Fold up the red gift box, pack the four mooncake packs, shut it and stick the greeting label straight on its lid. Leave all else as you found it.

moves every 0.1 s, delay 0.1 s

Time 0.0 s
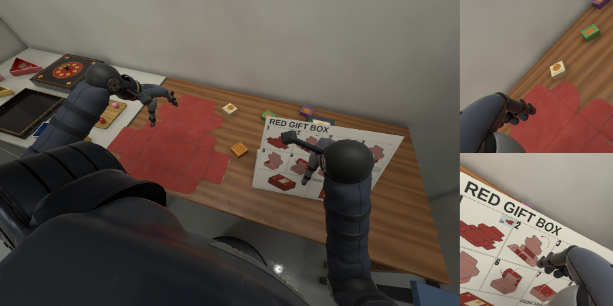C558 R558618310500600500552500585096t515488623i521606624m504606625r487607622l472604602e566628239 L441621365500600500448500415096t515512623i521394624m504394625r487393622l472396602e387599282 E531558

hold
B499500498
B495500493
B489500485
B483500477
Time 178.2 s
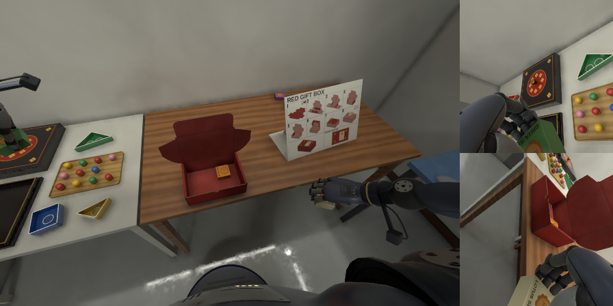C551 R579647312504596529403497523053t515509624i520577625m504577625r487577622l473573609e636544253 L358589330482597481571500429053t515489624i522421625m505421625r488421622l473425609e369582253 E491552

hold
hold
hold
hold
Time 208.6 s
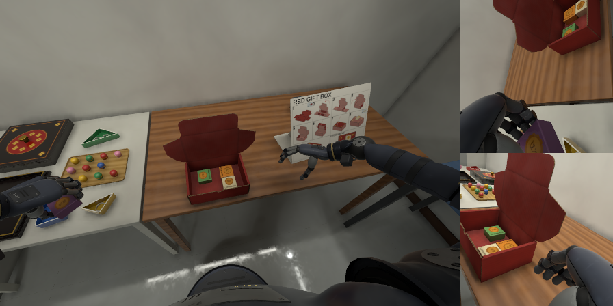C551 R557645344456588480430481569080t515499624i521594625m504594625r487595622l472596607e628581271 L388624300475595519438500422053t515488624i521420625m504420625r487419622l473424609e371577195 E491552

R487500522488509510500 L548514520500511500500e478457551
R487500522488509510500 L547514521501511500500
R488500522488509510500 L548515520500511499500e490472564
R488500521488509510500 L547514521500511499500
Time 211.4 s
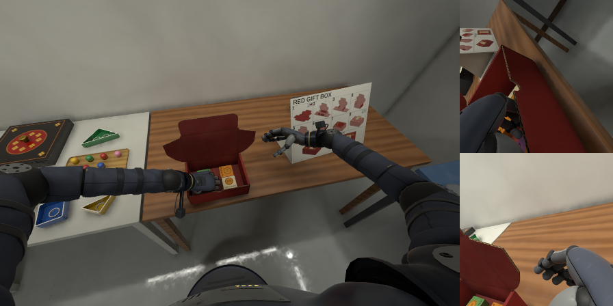C551 R541643370417547470466500594080t515499624i521594625m504594625r487595622l472596607e609598289 L475675337494595530402500479057t514490625i521418625m504418625r488417622l473422609e396582290 E491552

Lt500506500i500493500m500494500r500494500l500488499
Lt501504500
hold
Li500499500
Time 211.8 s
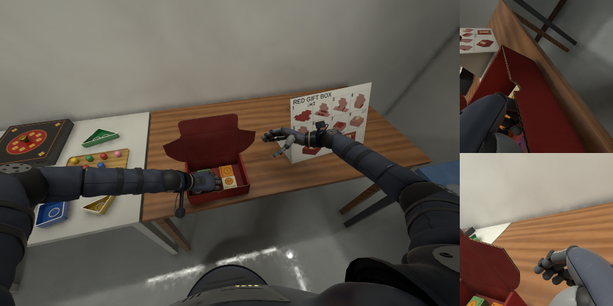C551 R541643370417547470466500594080t515499624i521594625m504594625r487595622l472596607e609598289 L475675337494595530402500479069t515495625i521411625m503412625r488411622l473409608e396582290 E491552

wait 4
Lt500503500i500497500m501496500r500496500l499497499
hold
Li500497500
Lm500499500l500499500
L500501500499500500500
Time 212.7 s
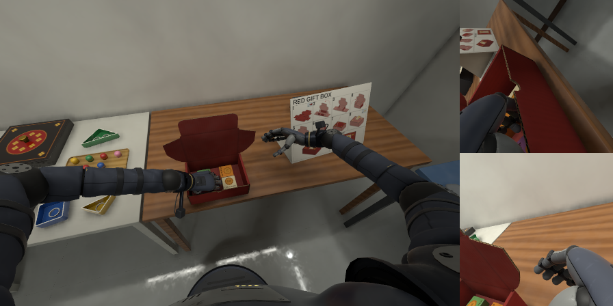C551 R541643370417547469466500594080t515499624i521594625m504594625r487595622l472596607e608598289 L475674337494595530402500479075t515498625i521408625m504408625r488407622l472406607e396582290 E491552

L500505500496501499500
L499508501493501498500
L500510502492500498500
L497511504493499499500
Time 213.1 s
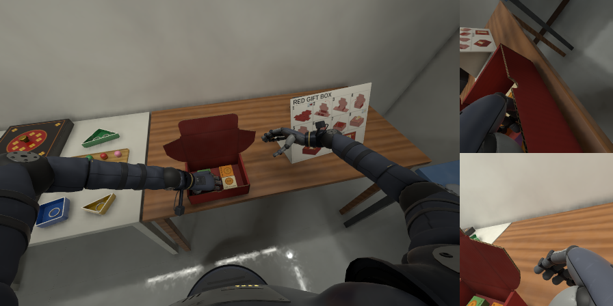C551 R541643370417547470466500594080t515499624i521594625m504594625r487595622l472596607e609599289 L476676337497597524402501480076t515499625i521408625m504408625r488407622l472406607e400578295 E491552

L495511504495499501500
Lt501499500
hold
Li500498500
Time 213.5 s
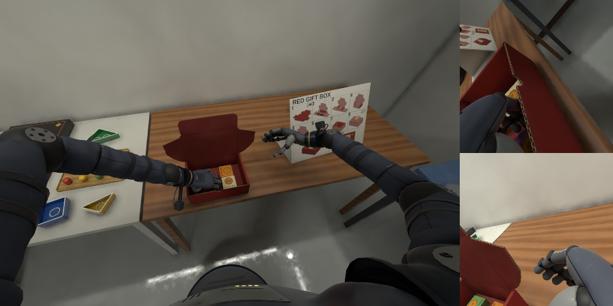C551 R541643370417547470466500594080t515499624i521594625m504594625r487595622l472596607e608599290 L475677338498598519402502480076t515499624i522409625m504408625r488407622l472406607e408569302 E491552

hold
hold
R500501503 Li499499500
R499502505
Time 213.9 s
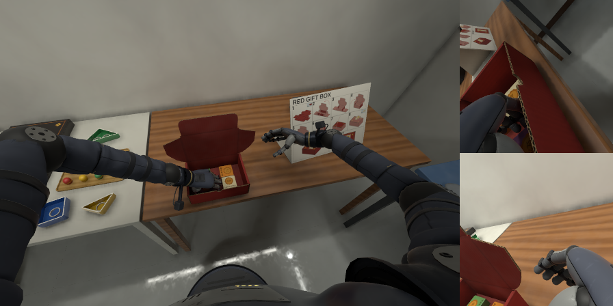C551 R541643370417547470466500594080t515499624i521594625m504594625r487595622l472596607e608599290 L475677338498598519402501480076t515499624i522408625m504408625r488407622l472406607e408568303 E491552

R499502505
hold
Li498499501
hold
R498502503
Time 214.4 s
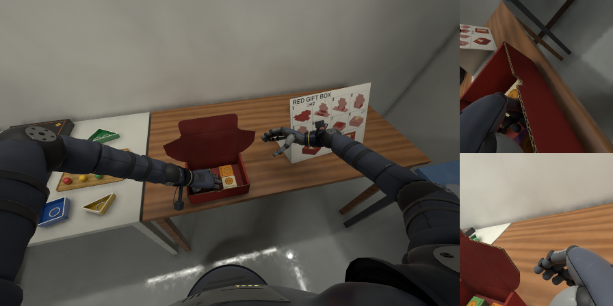C551 R541643371417547470466500594080t515499624i521594625m504594625r487595622l472596607e608599291 L475677338498598519402501480076t515499624i522408625m504408625r488407622l472406607e408568303 E491552

R487507509
R473512514
R465511508
R465507497500501500500 Li499498499
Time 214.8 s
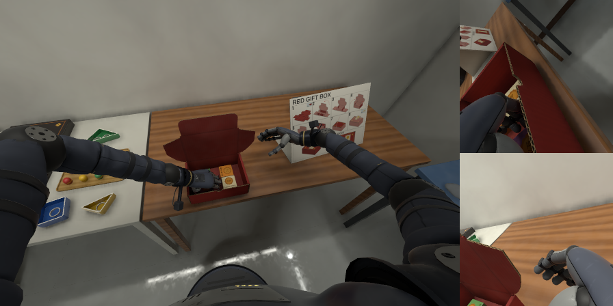C551 R535645373417547469465500594080t515499624i521594625m504594625r487595622l472596607e603601294 L475676338498598519402502480075t515499624i521408626m504408625r488407622l472406607e408568303 E491552

R479503484500502500500 Li499498499
R494502475500503500500
R500501472500504500500
R495500473500505500500
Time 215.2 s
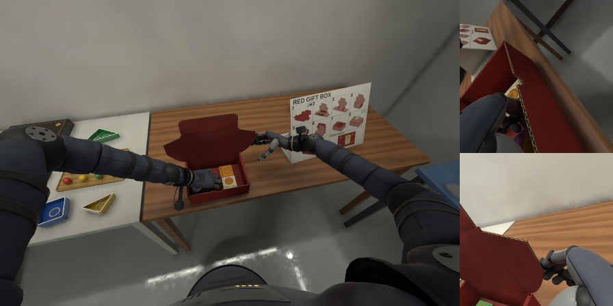C551 R526647367417547472468500595080t515499624i521595625m504594625r487595622l472596607e605602290 L475677338497598519402501480076t516499624i520407625m504408625r488407622l472406607e408568303 E491552

R488500475500505500500
R481501476499505501500m501499500e513490492
R476502479499506501500i500496501e508489500 Lt499500501i500499500
R472501485500507500500i501495501e503490506 Li501500500
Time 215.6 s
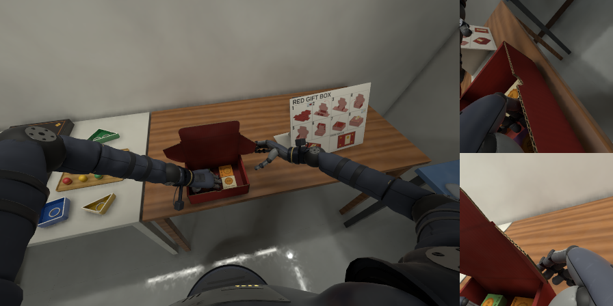C551 R522646356414547479476500597082t515499624i520597625m504595625r487595622l472596607e613599283 L475677338497598519402501480076t515499624i520407625m504408625r488407622l472406607e408568302 E491552

R468501491500508500500e497493512
R466501496499509500500i502495501
R466502501499510500500 Lt499499500i500501501m500501500
R468502507500512500500e482510514 Lt499494500i500504501m500502500
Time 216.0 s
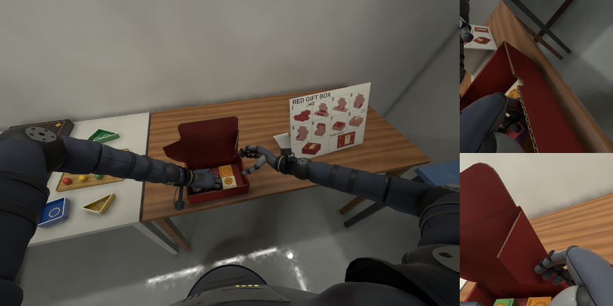C551 R512646352412547489488500599080t515499624i520595625m504595625r487595622l472596607e612596287 L475677338497598519402501479077t516499625i521408625m504408625r488407622l472406607e408568302 E491552

R470501513500513500500e478518509 Lt500490501i500507501m500503500
R473501517500514499500i501501500e476523505 L496511501t500488501m500503500
R482501513500510499500i501502500 Lt500489501
Ri500503500 Lt500491500
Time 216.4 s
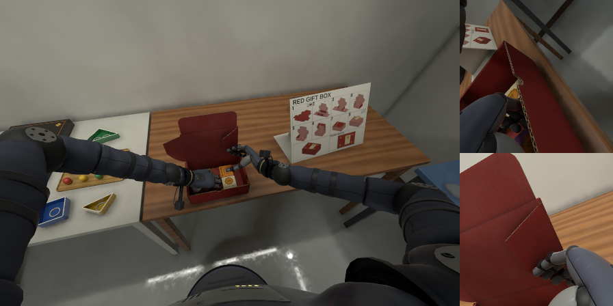C551 R498646356412547508509500600078t515499624i521591626m504594625r487595622l472596607e604602291 L475677338497598519402501479074t516498625i521407625m504410625r488407622l472406607e408568303 E491552

Li500507501
Ri500503499 Lt499492500i500506501m500499500
Ri500503499 Lt499494500i500505500
Ri500504499m500501500 Lt500496500i500504500m500498500
Ri499504499 Lt500498500i500503500
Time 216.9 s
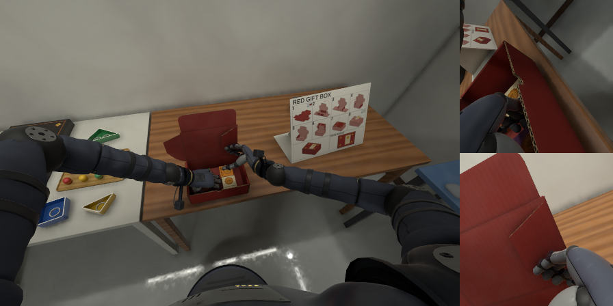C551 R497646357413547511513500599079t515499624i522592626m504594625r487595622l472596607e603604291 L475676338497598519402501479074t516498625i521407625m504411625r488407622l472406607e408568303 E491552

Rm499501500
Lt500498500i500502501m500499500
R500502503 Lt500499500
hold
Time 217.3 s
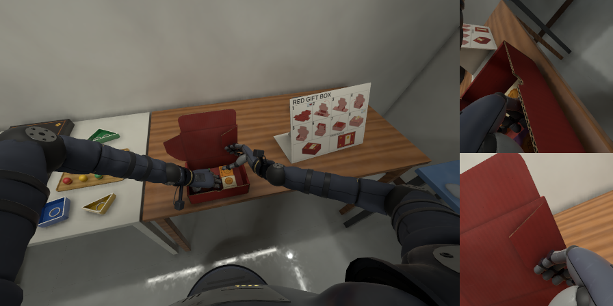C551 R496646357413547511513500599080t515499624i521594625m504594625r487595622l472596607e603604291 L475677338497598519402501479075t515498624i521407625m504409625r488407622l472406607e408568303 E491552

Rm501500500 Lm500499500
Lt499500500i500501500
Le496512495
Ri500502500 Le492516492
Le490520490
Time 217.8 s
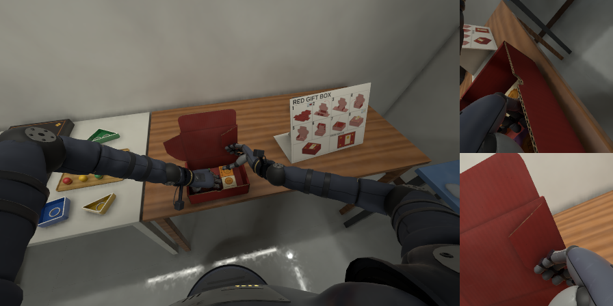C551 R497647357413547511513500599080t515499624i521594625m504594625r487595622l472596607e603604291 L475677338497598519402501479076t515499624i521408625m504408625r488407622l472406607e407569302 E491552

Le487526486
Ri500502500 Le485529483
Le487530482
Le489530481
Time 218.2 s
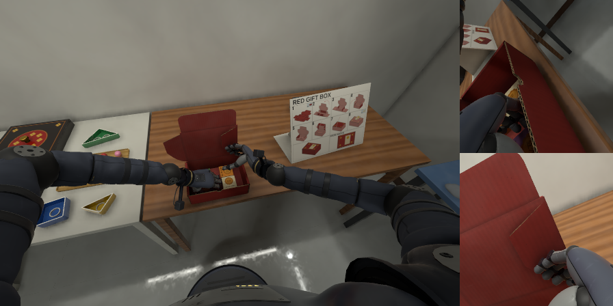C551 R497647357413547511513500599080t515499624i521595625m504594625r487595622l472596607e603604291 L475677338497598519402501479076t515499624i521407625m504408625r488407622l472406607e401577297 E491552

Le491532479
Le493532479
Le496531479
L497510501e498531479
